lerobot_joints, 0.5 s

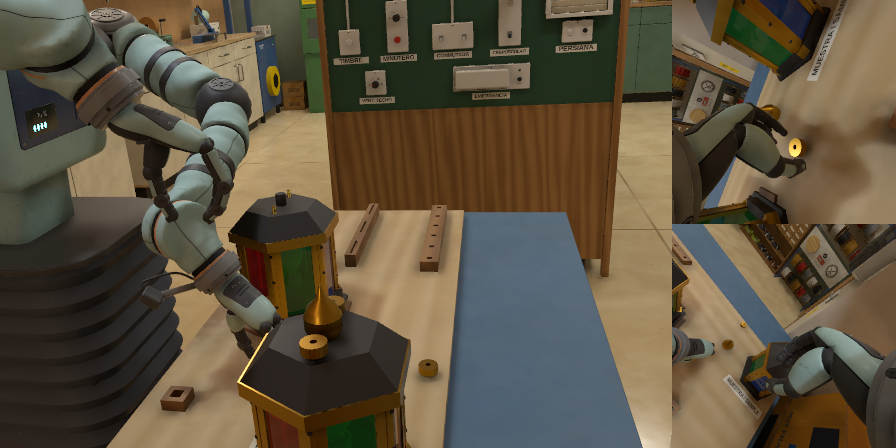R joints 116 100 -112 131 -121 57 -142, 432 -297 288, 0 0 -100, 99 16 0, 28, tips 13 19 104, 18 59 105, 3 59 105. L joints 81 -6 -93 64 62 -85 104, 440 -172 38, 7 20 -98, -94 34 0, 27, tips 13 -12 104, 13 -67 105, 5 -37 62. Torso joints 289. Base. Camera 720 -859 491, -23 91 -35, 97 21 -8
{"right_j1.pos": 115.9, "right_j2.pos": 99.7, "right_j3.pos": -111.5, "right_j4.pos": 130.6, "right_j5.pos": -121.1, "right_j6.pos": 56.8, "right_j7.pos": -142.5, "right_grip.pos": 34, "right_thumb_x.pos": 12.8, "right_thumb_y.pos": 19.3, "right_thumb_z.pos": 104.4, "right_index_x.pos": 17.6, "right_index_y.pos": 59.4, "right_index_z.pos": 104.9, "right_middle_x.pos": 3.2, "right_middle_y.pos": 59.4, "right_middle_z.pos": 104.9, "left_j1.pos": 81.4, "left_j2.pos": -6.5, "left_j3.pos": -92.6, "left_j4.pos": 63.9, "left_j5.pos": 62.0, "left_j6.pos": -84.8, "left_j7.pos": 104.3, "left_grip.pos": 33, "left_thumb_x.pos": 13.0, "left_thumb_y.pos": -12.5, "left_thumb_z.pos": 104.2, "left_index_x.pos": 12.7, "left_index_y.pos": -66.8, "left_index_z.pos": 105.3, "left_middle_x.pos": 5.1, "left_middle_y.pos": -36.5, "left_middle_z.pos": 62.5, "t1.pos": 289.0, "forward.pos": 0.0, "left.pos": 0.0, "turn_left.pos": 0.0}

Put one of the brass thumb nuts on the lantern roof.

{"right_j1.pos": 115.9, "right_j2.pos": 99.7, "right_j3.pos": -111.5, "right_j4.pos": 130.5, "right_j5.pos": -121.0, "right_j6.pos": 56.8, "right_j7.pos": -142.6, "right_grip.pos": 34, "right_thumb_x.pos": 12.8, "right_thumb_y.pos": 19.4, "right_thumb_z.pos": 104.4, "right_index_x.pos": 18.4, "right_index_y.pos": 59.5, "right_index_z.pos": 104.9, "right_middle_x.pos": 3.2, "right_middle_y.pos": 59.7, "right_middle_z.pos": 105.0, "left_j1.pos": 80.0, "left_j2.pos": -7.4, "left_j3.pos": -93.6, "left_j4.pos": 61.7, "left_j5.pos": 60.3, "left_j6.pos": -82.8, "left_j7.pos": 103.6, "left_grip.pos": 31, "left_thumb_x.pos": 12.9, "left_thumb_y.pos": -14.9, "left_thumb_z.pos": 104.2, "left_index_x.pos": 12.6, "left_index_y.pos": -64.2, "left_index_z.pos": 105.3, "left_middle_x.pos": 4.9, "left_middle_y.pos": -36.6, "left_middle_z.pos": 62.7, "t1.pos": 289.0, "forward.pos": -0.1, "left.pos": 0.0, "turn_left.pos": 0.0}
